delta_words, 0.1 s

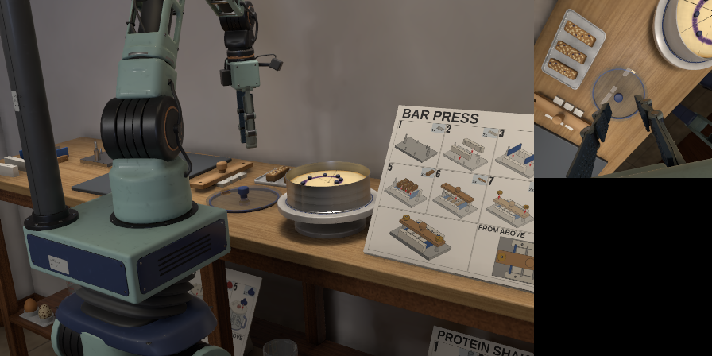R -73 372 1559, 0 100 -1, 25 -1 -97, 49. Base. Camera 538, -2 29 96, 100 8 0

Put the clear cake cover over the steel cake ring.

R left 20 down 45 away 14 tipaway 0 B500500500
